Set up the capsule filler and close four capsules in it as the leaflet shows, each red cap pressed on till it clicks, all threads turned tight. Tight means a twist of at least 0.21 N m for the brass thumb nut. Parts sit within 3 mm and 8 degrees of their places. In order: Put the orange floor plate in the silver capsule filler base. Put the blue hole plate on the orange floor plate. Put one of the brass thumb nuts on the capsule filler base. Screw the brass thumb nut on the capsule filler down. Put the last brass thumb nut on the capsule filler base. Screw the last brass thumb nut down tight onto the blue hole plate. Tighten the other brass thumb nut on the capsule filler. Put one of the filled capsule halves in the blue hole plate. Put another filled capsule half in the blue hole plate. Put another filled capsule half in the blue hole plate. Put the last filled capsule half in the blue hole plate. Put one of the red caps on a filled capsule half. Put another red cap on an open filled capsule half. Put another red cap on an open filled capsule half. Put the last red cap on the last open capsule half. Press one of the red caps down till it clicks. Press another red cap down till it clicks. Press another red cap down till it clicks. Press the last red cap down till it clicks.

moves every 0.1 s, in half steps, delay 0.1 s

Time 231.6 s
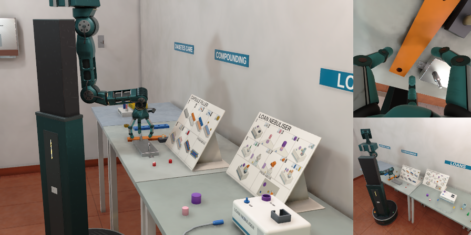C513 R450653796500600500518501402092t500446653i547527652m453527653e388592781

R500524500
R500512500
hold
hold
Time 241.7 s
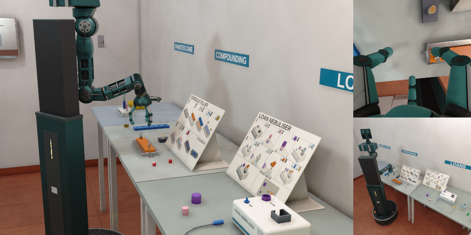C513 R453634801501600499473499404092t500446653i547527652m453527653e385592780

R500500548501464502500
R501500549502464501500
R503500549502462501500
R502500547500462500500
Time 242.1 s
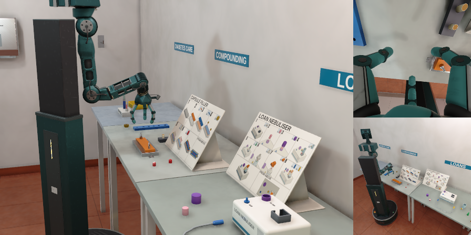C513 R454634813500600499505499400092t500446653i547527652m453527653e392592782

R500500548500464500500
R501500549501464502500
R503500549501464502500
R502500547502462499500
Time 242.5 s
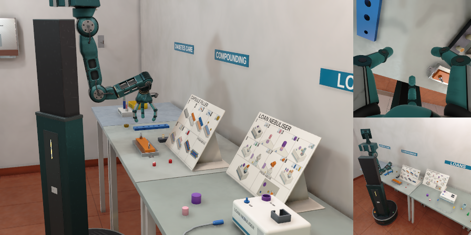C513 R454634822500600499529499404092t500446653i547527652m453527653e399591785

R500500548502462499500
R500500548500464500500
R500498548500464500500
R501498551502462499500
